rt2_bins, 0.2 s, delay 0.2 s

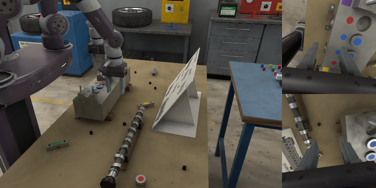R 377 84 171, -1 0 -100, -100 2 1, 50. L 189 349 164, 1 -1 -100, 100 6 1, 50. Base. Camera 685 -711 627, -21 85 -49, 97 24 0

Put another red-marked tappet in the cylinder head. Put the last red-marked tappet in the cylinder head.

0 147 97 129 128 128 128 118 114 152 126 128 128 134 118 128 128 128
